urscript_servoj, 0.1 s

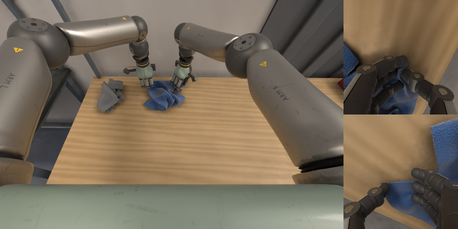R joints 92 -5 -124 36 -65 30 7, 695 -52 823, 3 6 -100, -66 75 3, 33, tips 0 -26 145, 23 25 146, 0 25 146, -23 24 147. L joints 96 13 -114 60 -69 11 -32, 677 131 847, 9 0 -100, 98 15 9, 2, tips 0 10 143, 23 1 144, 0 -10 147, -23 0 145. Torso joints 691. Base. Head 0 57. Camera 126 1 1404, 54 0 -84, 0 -100 0
servoj([1.5991, -0.0843, -2.1709, 0.6239, -1.1327, 0.5156, 0.1149]) # right
rq_move(188) # right
set_thumb([0.000, -0.026, 0.145]) # right
set_index([0.023, 0.025, 0.146]) # right
set_middle([0.000, 0.025, 0.146]) # right
set_ring([-0.023, 0.024, 0.147]) # right
servoj([1.6686, 0.2300, -1.9820, 1.0536, -1.2079, 0.1999, -0.5623]) # left
rq_move(250) # left
set_thumb([0.000, 0.010, 0.143]) # left
set_index([0.023, 0.001, 0.144]) # left
set_middle([0.000, -0.010, 0.147]) # left
set_ring([-0.023, 0.000, 0.145]) # left
set_torso([0.691])
set_base([0.000, 0.000, 0.0000])
set_head([0.0003, 0.9996])

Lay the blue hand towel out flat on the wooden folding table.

servoj([1.5922, -0.0890, -2.1757, 0.6157, -1.1291, 0.5170, 0.1147]) # right
set_ring([-0.023, 0.025, 0.147]) # right
servoj([1.6683, 0.2291, -1.9824, 1.0517, -1.2078, 0.2005, -0.5630]) # left
rq_move(255) # left
set_thumb([0.000, 0.002, 0.140]) # left
set_middle([0.000, -0.003, 0.144]) # left
set_ring([-0.023, 0.001, 0.144]) # left
